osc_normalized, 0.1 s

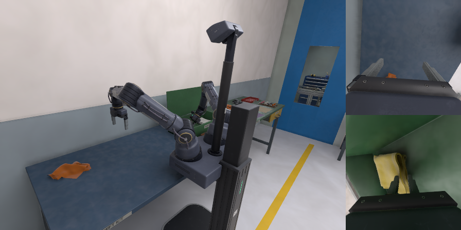R 483 -389 843, 12 58 -80, -16 -79 -59, 24. L 495 334 1043, 2 -8 -100, -98 -17 0, 110. Base. Camera -509 889 1523, 65 -68 -33, -71 -71 6

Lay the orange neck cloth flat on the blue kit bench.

[-0.007, -0.035, 0.005, -0.037, 0.004, 0.000, 0.56, 0.000, 0.000, 0.000, 0.000, 0.000, 0.000, -0.99, 0.000, 0.000, 0.000]
